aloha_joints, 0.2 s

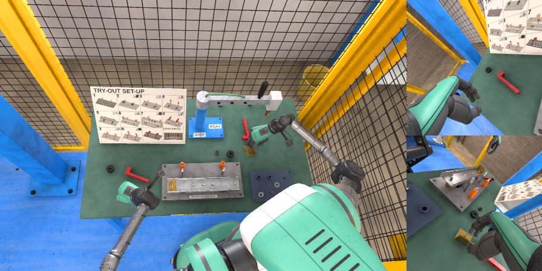R joints 21 56 -29 90 93 -71 -70, 427 -289 70, 0 0 -100, 21 98 0, 20, tips 15 29 124, 24 64 125, 6 64 125, -10 40 66, -21 39 60. L joints 61 81 -76 130 39 -79 91, 407 329 171, 0 0 -100, -81 -58 0, 14, tips 15 -33 124, 23 -61 125, 7 -61 125, -10 -41 66, -21 -39 59. Torso joints 382. Base. Camera 54 286 1336, 37 -26 -89, -43 -90 8
[1.066, 1.420, -1.335, 2.269, 0.672, -1.387, 1.596, 0.14, 0.015, -0.033, 0.124, 0.023, -0.061, 0.125, 0.007, -0.061, 0.125, -0.010, -0.041, 0.066, -0.021, -0.039, 0.059, 0.370, 0.983, -0.498, 1.571, 1.625, -1.233, -1.221, 0.21, 0.015, 0.029, 0.124, 0.024, 0.064, 0.125, 0.006, 0.064, 0.125, -0.010, 0.040, 0.066, -0.021, 0.039, 0.060, 0.382, 0.000, 0.000, 0.000]

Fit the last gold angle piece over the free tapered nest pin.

[1.067, 1.419, -1.335, 2.268, 0.672, -1.388, 1.596, 0.14, 0.015, -0.032, 0.124, 0.023, -0.061, 0.125, 0.007, -0.061, 0.125, -0.010, -0.040, 0.066, -0.021, -0.040, 0.059, 0.365, 0.969, -0.505, 1.551, 1.617, -1.222, -1.239, 0.21, 0.015, 0.029, 0.124, 0.024, 0.064, 0.125, 0.006, 0.064, 0.125, -0.010, 0.040, 0.067, -0.021, 0.039, 0.059, 0.382, 0.000, 0.000, 0.000]
